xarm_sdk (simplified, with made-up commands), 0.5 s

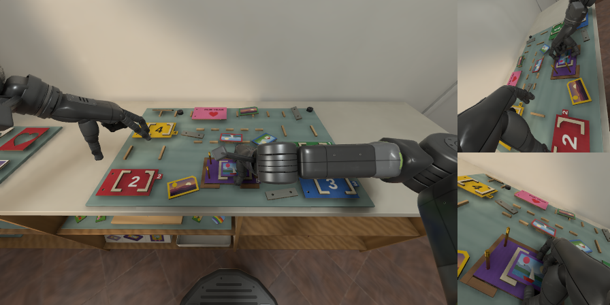R 466 -17 18, 1 28 -96, 100 0 1, 33, tips 15 14 109, 16 79 110, 6 45 65, -10 42 58, -22 41 52. L 456 264 146, 0 0 -100, -65 76 0, 96, tips 15 10 124, 24 -103 125, 6 -103 126, -10 -40 66, -21 -39 59. Base. Head 0 36. Camera 189 1 420, 66 0 -75, 0 -100 0
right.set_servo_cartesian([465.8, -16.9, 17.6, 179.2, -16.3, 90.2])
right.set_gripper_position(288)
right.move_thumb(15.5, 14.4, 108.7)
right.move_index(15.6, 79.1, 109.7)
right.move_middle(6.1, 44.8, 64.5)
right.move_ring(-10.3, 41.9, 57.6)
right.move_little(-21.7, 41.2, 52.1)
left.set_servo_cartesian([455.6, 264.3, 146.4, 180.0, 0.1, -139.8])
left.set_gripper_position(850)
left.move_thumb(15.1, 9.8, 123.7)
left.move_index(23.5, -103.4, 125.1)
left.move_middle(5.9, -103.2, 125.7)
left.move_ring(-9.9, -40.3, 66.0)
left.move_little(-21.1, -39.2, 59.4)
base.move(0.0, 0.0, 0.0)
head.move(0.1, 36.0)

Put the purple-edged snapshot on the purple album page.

right.set_servo_cartesian([465.8, -17.3, 18.7, 179.0, -16.2, 90.2])
right.set_gripper_position(320)
right.move_thumb(14.7, 12.2, 112.7)
right.move_index(15.4, 82.4, 115.7)
right.move_middle(6.2, 44.8, 64.5)
right.move_ring(-10.5, 42.1, 57.5)
right.move_little(-21.3, 41.3, 52.2)
left.set_servo_cartesian([455.6, 264.4, 146.5, 180.0, 0.1, -139.8])
left.move_thumb(15.4, 9.5, 124.1)
left.move_index(23.5, -103.5, 125.4)
left.move_middle(5.9, -103.4, 125.6)
left.move_ring(-10.0, -40.4, 65.9)
left.move_little(-20.8, -39.2, 59.4)
base.move(0.0, -0.2, 0.0)
